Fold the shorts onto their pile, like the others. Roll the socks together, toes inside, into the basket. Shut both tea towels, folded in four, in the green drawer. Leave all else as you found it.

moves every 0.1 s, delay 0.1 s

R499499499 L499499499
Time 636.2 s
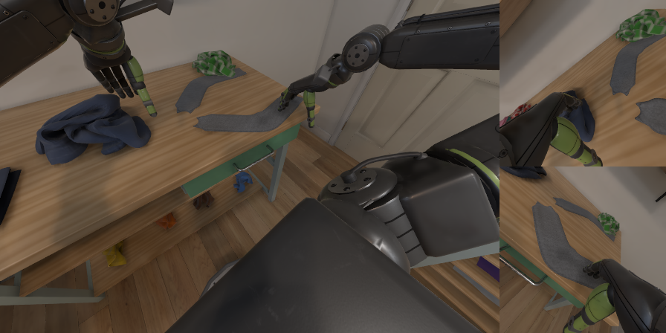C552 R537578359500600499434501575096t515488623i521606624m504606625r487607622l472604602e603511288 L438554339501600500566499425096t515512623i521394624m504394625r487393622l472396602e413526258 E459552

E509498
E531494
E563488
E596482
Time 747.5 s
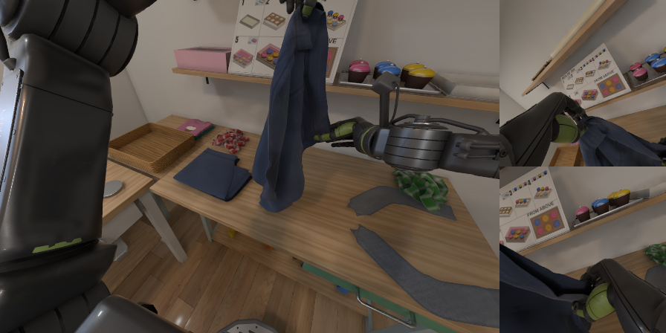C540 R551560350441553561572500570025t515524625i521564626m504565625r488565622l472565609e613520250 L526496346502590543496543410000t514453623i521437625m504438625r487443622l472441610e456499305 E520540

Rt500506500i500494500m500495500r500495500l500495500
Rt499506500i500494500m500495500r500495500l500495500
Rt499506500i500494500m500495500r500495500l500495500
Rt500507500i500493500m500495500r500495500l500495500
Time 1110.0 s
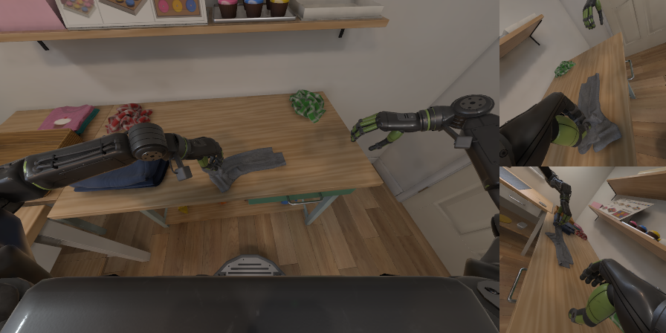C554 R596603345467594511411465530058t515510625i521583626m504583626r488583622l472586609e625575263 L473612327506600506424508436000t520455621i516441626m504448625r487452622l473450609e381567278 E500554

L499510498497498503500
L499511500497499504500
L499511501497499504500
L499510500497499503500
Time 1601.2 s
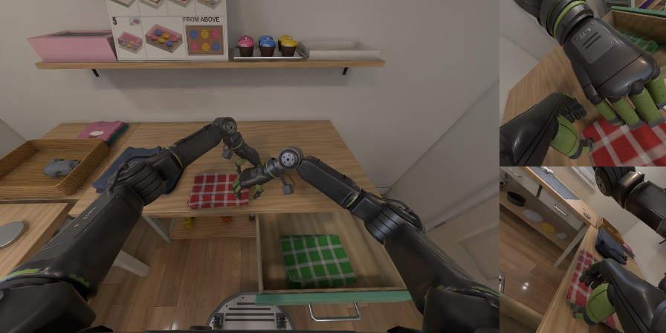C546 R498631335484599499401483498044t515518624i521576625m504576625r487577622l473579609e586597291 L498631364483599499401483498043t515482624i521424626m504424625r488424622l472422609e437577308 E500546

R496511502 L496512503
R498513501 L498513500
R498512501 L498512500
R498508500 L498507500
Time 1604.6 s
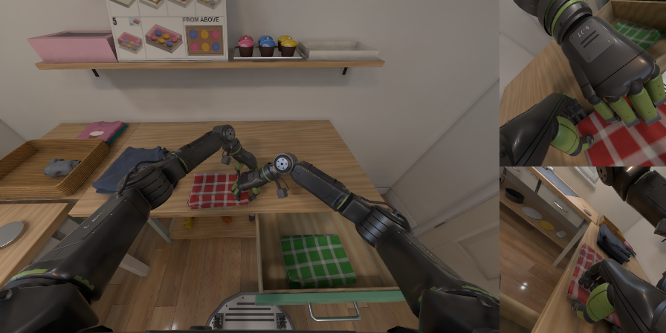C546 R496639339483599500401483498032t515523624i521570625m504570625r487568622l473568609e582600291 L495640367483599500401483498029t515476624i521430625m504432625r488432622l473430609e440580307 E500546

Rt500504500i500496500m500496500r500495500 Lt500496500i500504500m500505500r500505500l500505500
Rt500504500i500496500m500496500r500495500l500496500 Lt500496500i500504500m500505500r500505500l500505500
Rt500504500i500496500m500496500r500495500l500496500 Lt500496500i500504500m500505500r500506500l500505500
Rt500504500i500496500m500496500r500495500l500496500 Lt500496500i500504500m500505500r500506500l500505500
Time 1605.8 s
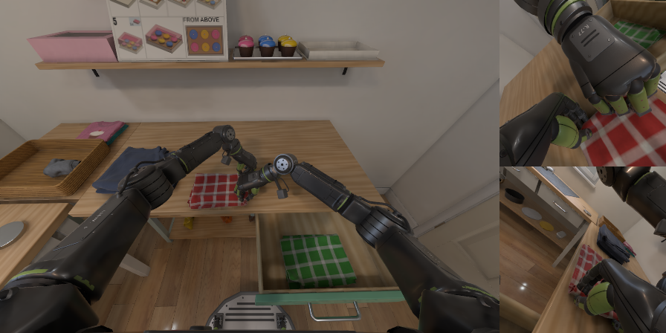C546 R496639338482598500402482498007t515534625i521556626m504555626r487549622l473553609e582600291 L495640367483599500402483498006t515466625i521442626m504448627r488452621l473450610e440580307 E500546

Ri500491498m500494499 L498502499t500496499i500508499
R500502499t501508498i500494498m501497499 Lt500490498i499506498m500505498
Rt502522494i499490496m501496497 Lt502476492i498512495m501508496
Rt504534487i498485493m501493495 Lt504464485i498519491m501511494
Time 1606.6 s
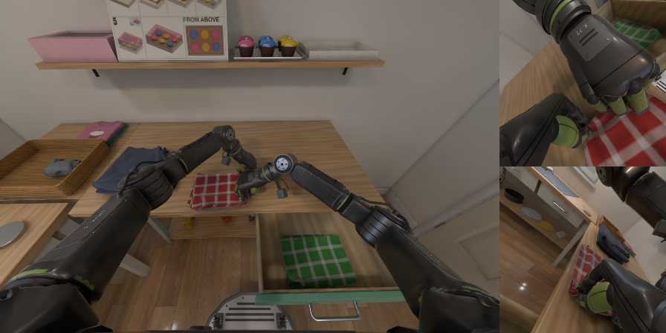C546 R496639339482598501402482498000t512538625i521551626m505553625r487548622l473549609e582600291 L495640367483598500402483498000t518463624i522447626m502452626r488453621l473451609e440580307 E500546

Li497520491
hold
R500502498
hold
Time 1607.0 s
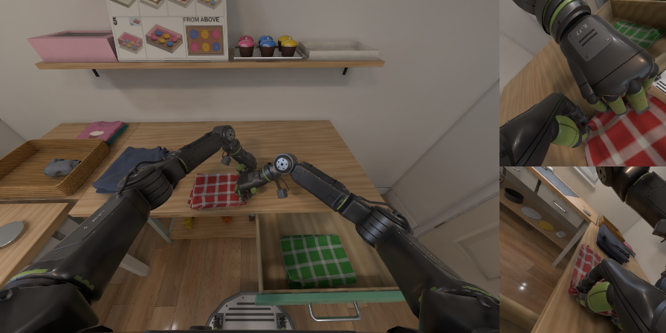C546 R496639339482598501402482498000t512538625i521552626m505553626r487548622l473549609e582600291 L495640367483598500402483498000t518462624i521447626m505451626r488453621l473451609e440580307 E500546

hold
hold
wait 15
R500499498499500499500 L499497500500500499500
R499496498499500497500 L498493500500500498500
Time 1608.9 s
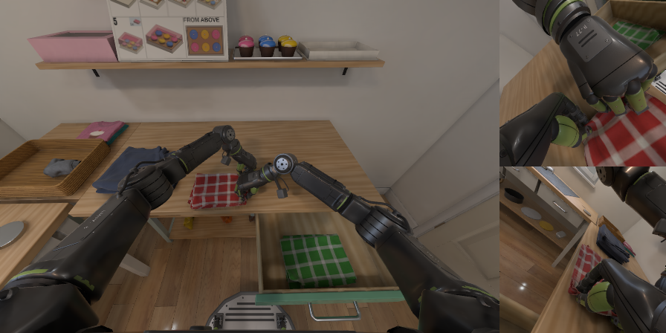C546 R496639339482598500402482498000t512538625i521552626m505553626r487548622l473549609e582600291 L495640367483598499402483498000t518462624i520447626m505451626r488453621l473451609e440580307 E500546

R498494497499500497500 L498490500501500498500
R497493497499500497500 L498489499501500498500
R496491497 L497488499501500497500
R495489498500500498500 L495488499500500497500
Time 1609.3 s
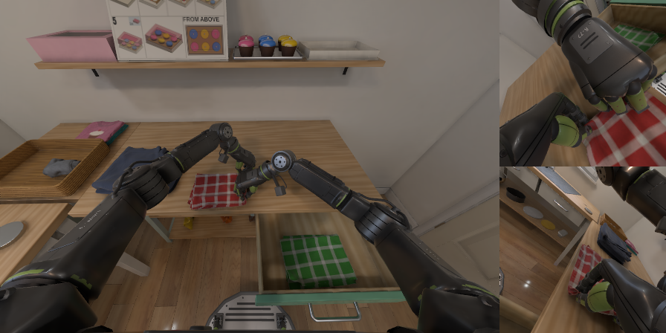C546 R495637338487599499401487499000t512538625i521551626m505553626r487548621l473549609e581599292 L494637367486599500401486499000t518461624i520446626m505451626r488453621l473451609e438580307 E500546

R494489498500500497500 L493489499500499498500i499521490
R493490498 L494489499500500498500
R494489499500500498500 L494488498500500497500
R494489499500500498500 L494488498500500497500
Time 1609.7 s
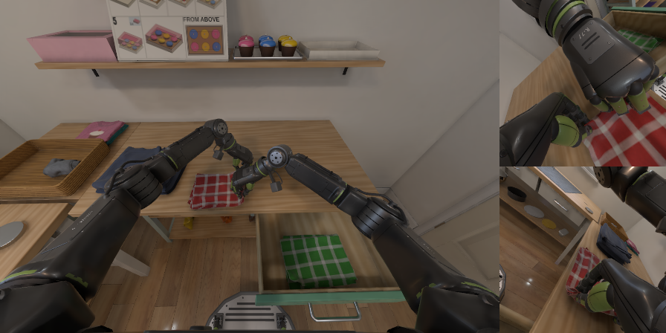C546 R493633338490599499401490499000t512538625i521551626m505553626r487548621l473549609e579596294 L492633367489599500401489498000t519461624i522446626m505451626r488453621l473451609e434579306 E500546

R494489498501500497500 L494489499500500498500
R495490498 L495490499500500498500
R497493499500500499500 L497493499
R499497499
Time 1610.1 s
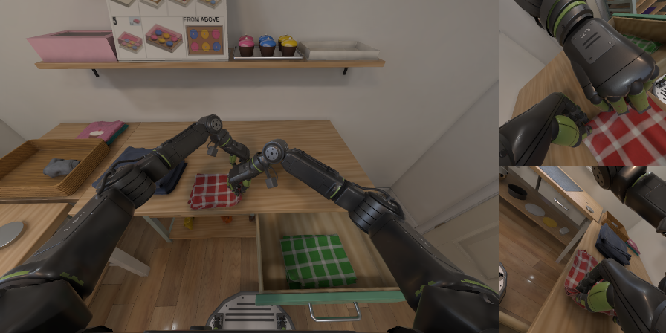C546 R491629338493600500400493498000t512538625i521551626m505553626r487548621l473549609e577593297 L490628367493600500400493498000t519461624i522446626m505451626r488453621l473451609e430579306 E500546

hold
hold
hold
R497495499500500499500 L497494498
R495490499 L494490498500500499500
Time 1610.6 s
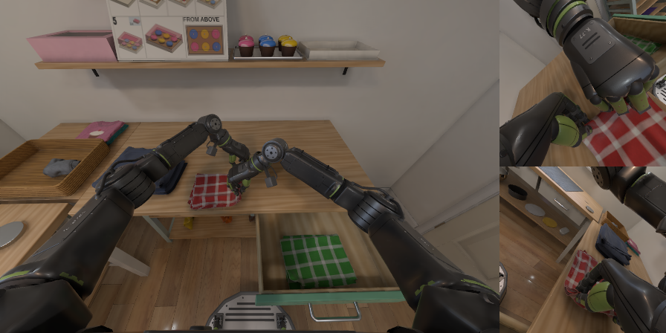C546 R490628338493600499400493498000t512538625i521551626m505553626r487548621l473549609e577593297 L490628367493600500400493498000t519461624i522446626m505451626r488453621l473451609e430578306 E500546

R493488499500500499500 L493488498
R493488498500500499500 L493489498500500499500
R494488499500500499500 L494488498500500498500
R494488499500500499500 L494488498
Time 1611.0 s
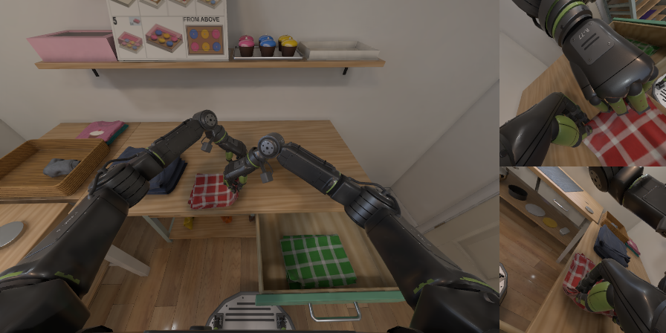C546 R488624338495600499400495498000t512538625i521551626m505553626r487548621l473549609e575591299 L487624366495600500400495498000t519461624i522446626m505451626r488453621l473451609e427577306 E500546

R494488499500500499500 L494488498500500499500
R494488499 L494488498500500499500
R494488499500500499500 L494488498
R494488498500500498500 L494488498500500499500
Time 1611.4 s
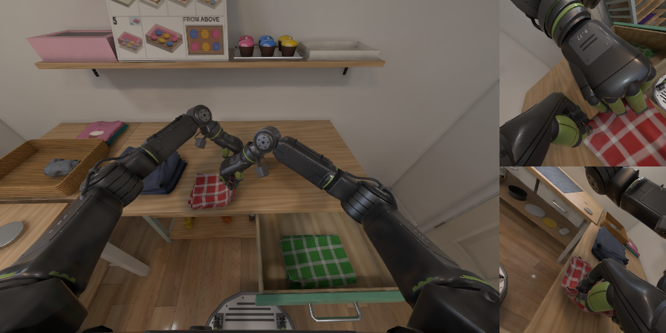C546 R485618338497600499400497498000t512539625i521551626m505553626r487548621l473549609e571588302 L484618366497600500400497498000t519461624i522446626m505451626r488453621l473451609e424576305 E500546

R494488498 L494488498
R494489499501500499500 L494488498500500499500
R494488499 L494488499500500498500
R494488499500500499500 L494489498
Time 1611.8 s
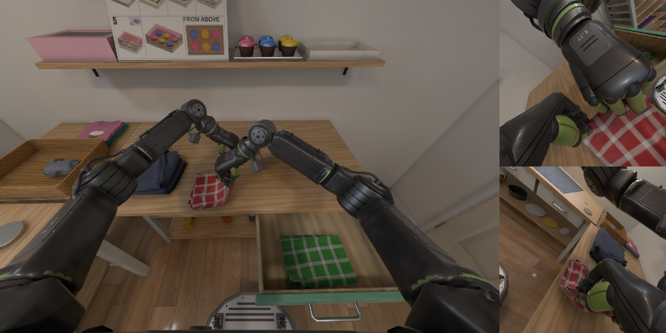C546 R482614338499600500400499498000t512539625i521551626m505553626r487547621l473549609e568585304 L481614366499600500400499498000t519461624i522446626m505451626r488453621l473451609e421574305 E500546

R494488499 L494489498500500499500e495493500
R494489499500500499500 L495489498
L497492499
R500497499
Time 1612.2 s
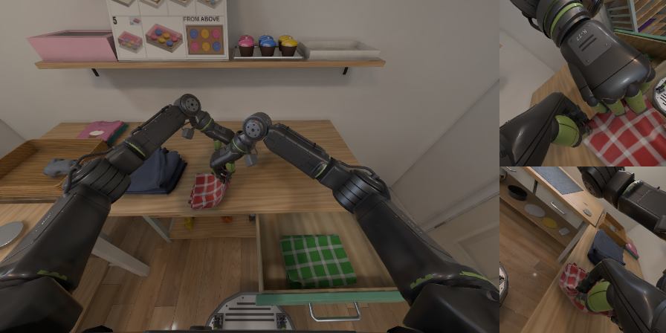C546 R480610338500600500400500498000t512539625i521551626m505553626r487547621l473549609e566582305 L479610366500600500400500498000t519461624i522446626m505451626r488453621l473451609e419572304 E500546

L501499498
hold
hold
R500499498
hold
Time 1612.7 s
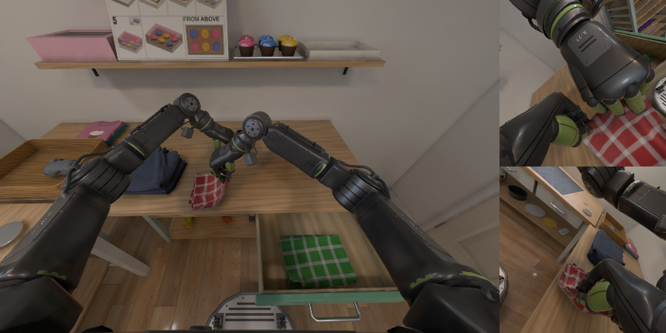C546 R480610338500600500400500498000t512539625i521551626m505553626r487547621l473549609e566582305 L479610366500600500400500498000t519461624i522446626m505451626r488453621l473451609e419572304 E500546

hold
L502499498
hold
hold
hold
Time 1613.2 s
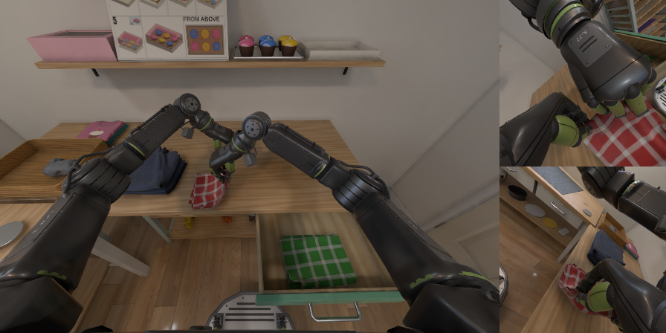C546 R480610338500600500400500498000t512539625i521551626m505553626r487547621l473549609e566582305 L479610365500600500400500498000t519461624i522446626m505451626r488453621l473451609e419572304 E500546

R498494499 L498494499
R496488499 L495489499
R495486499 L494486499
R494486498 L494486498
R494487498 L494486499
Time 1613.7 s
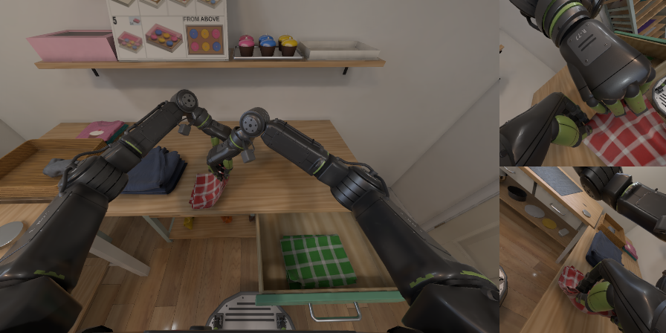C546 R478606338500600500400500498000t512539625i521551626m505553626r487547621l473549609e564580306 L478607366500600500400500498000t519461624i522446626m505451626r488453621l473451609e418571304 E500546

R495486499 L494486499500500499500
R495486499 L495487499
R495487498 L495487499
R495487498 L495486499
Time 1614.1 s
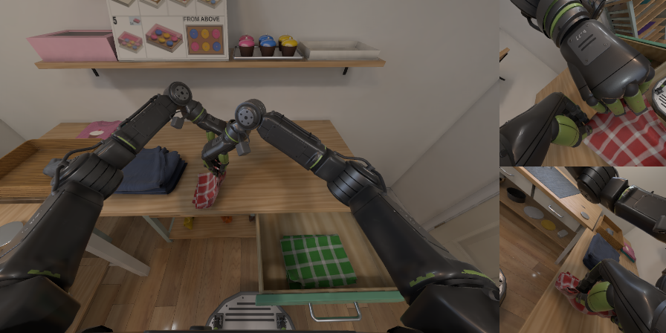C546 R475601338500600500400500498000t512539625i521551626m505553626r487547621l473549609e561577307 L475601366501600500400501498000t519461624i522446626m505451626r488453621l473451609e417568304 E500546

R495486499 L495486499
R495487499 L495487498
R495487498 L495487498
R496487498 L496487499
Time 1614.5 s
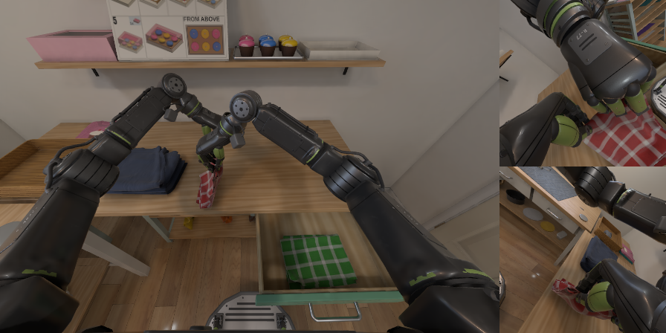C546 R472595338500600500400500498000t512539625i521551626m505553626r487547621l473549609e558573309 L472595366501600500400501498000t519461624i522446626m505451626r488453621l473451609e415565304 E500546

R498487499 L497487499
R498487499 L498487498
R498487498e497489502 L498487498
R498487498 L498487499
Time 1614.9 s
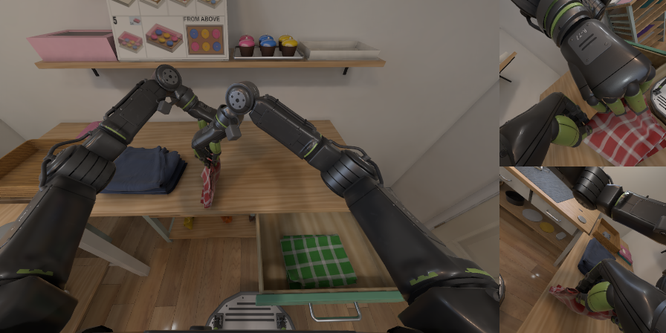C546 R471591338500600500400500498000t512539625i521551626m505553626r487547621l473549609e556571309 L470591366501600500400501498000t519461624i522446626m505451626r488453621l473451609e415563304 E500546

R499487499501501500500 L498487499
R498488498 L499488498
R499488498500500500500 L499488498
R501488498 L500488498
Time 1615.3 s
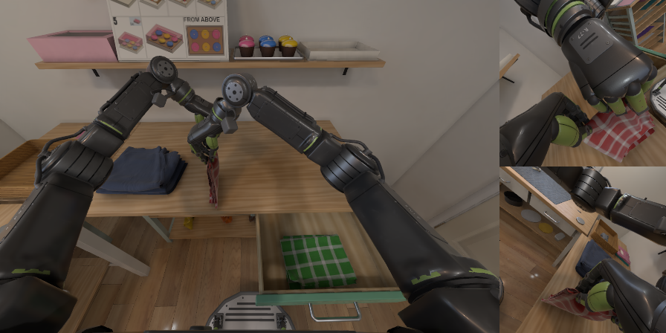C546 R470586338500600500400500499000t512539625i521551626m505553626r487547621l473549609e555567310 L469586366501600500400501498000t519461624i522446626m505451626r488453621l473451609e415561305 E500546

R503488497 L503488497
R504488497 L505488496
R505488497 L505488496
R505489497 L504488497
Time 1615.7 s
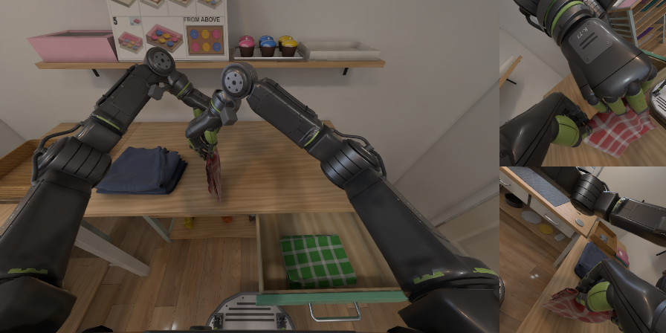C546 R470581337500600500400500498000t512539625i521551626m505553626r487547621l473549609e555564310 L470582365501600500400501498000t519461624i522446626m505451626r488453621l473451609e416559305 E500546

R504490497 L504489497
R503493497 L503493497
hold
hold
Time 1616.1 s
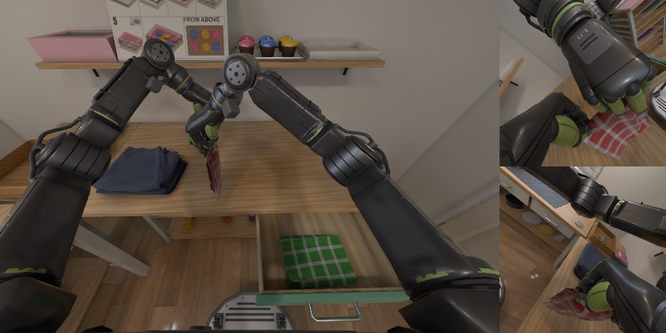C546 R471578337500600500400500498000t512539625i521551626m505553626r487547621l473549609e555562311 L471578365501600500400501498000t519461624i522446626m505451626r488453621l473451609e416557305 E500546

R501499499
hold
hold
hold
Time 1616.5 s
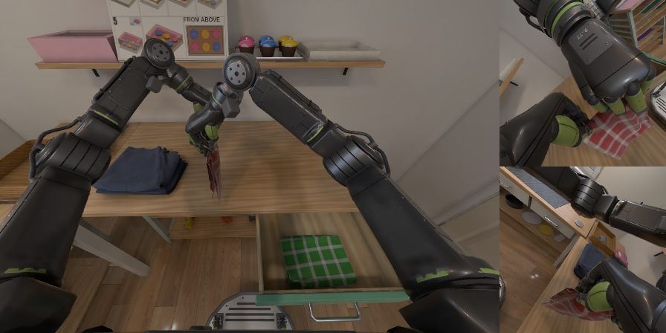C546 R471578337500600500400500498000t512539625i521551626m505553626r487547621l473549609e555562310 L471578364501600500400501498000t519461624i522446626m505451626r488453621l473451609e416557305 E500546

hold
hold
hold
B499498500
B495490500
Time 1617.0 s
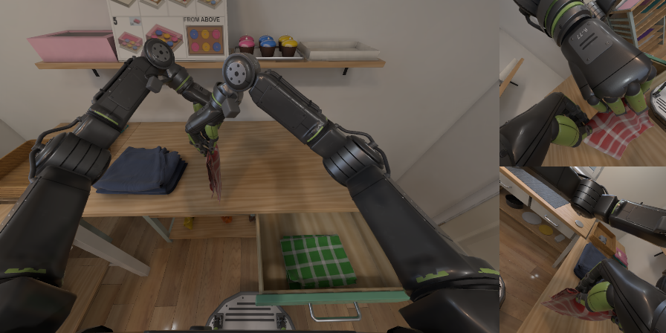C546 R471578336500600500400500498000t512539625i521551626m505553626r487547621l473549609e555562310 L471578364501600500400501498000t519461624i522446626m505451626r488453621l473451609e416557305 E500546

B489479500
B484468501
B480459501
L505497497501500501500 B476452500
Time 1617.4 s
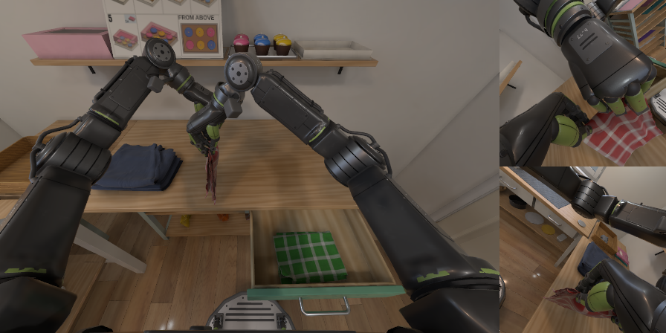C546 R473578336501600500400501498000t512539625i521551626m505553626r487547621l473549609e556563311 L472578364501600500400501498000t519461624i522446626m505451626r488453621l473451609e416557306 E500546

R502499499 B473446500
B471443501
B471442501
B471443500
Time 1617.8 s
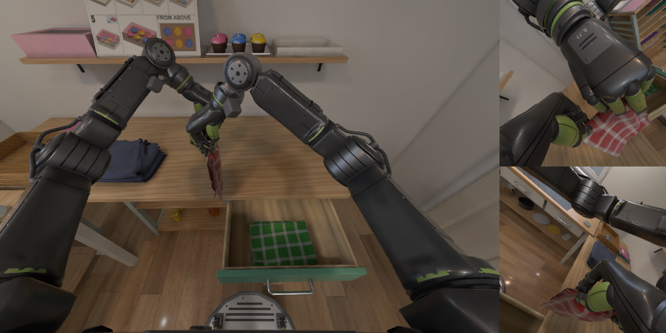C546 R472578336500600500400500498000t512539625i521551626m505553626r487547621l473549609e553563312 L471578364500600500400500498000t519461624i522446626m505451626r488453621l473451609e413557307 E500546

B473446500
B475452501
B479459501
B483467500
